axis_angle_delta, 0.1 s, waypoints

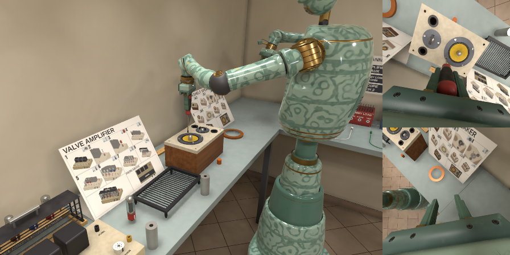R 404 -390 393, 24 38 -89, 83 -55 -1, 40. L 536 252 294, 1 0 -100, -25 97 -1, 29. Base. Camera -181 1318 735, 50 -77 -40, -84 -55 0

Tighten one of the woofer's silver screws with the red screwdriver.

right position: 0.0 0.0 0.0; rotation: 0.03 -0.12 -0.99 0.5
left position: 0.0 -0.1 -0.1; rotation: 0.01 0.00 -1.00 42.4; gripper: 0.0
base: 0.0 0.0 0.0
